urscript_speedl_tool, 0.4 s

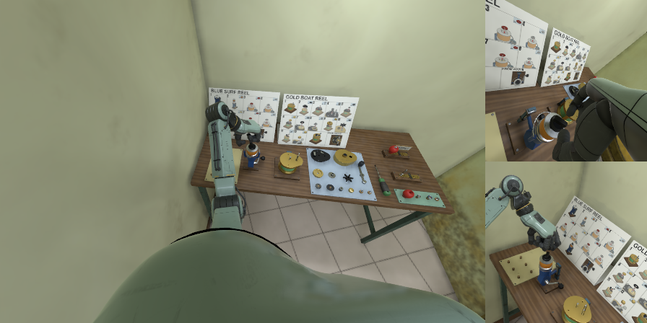R 30 652 598, 8 100 -4, 89 -5 44, 17, tips 22 31 129, 23 80 130, 8 53 83, -13 50 73. Camera 884, 0 80 60, 100 0 0

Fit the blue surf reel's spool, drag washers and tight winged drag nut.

speedl(in_tool([0.020, -0.091, -0.006, 0.11, 0.16, -0.02]), a=5)
rq_move(166)
set_thumb([-0.009, -0.038, 0.044])
set_index([-0.007, 0.033, 0.034])
set_middle([-0.002, -0.003, 0.013])
set_ring([0.000, -0.003, 0.010])
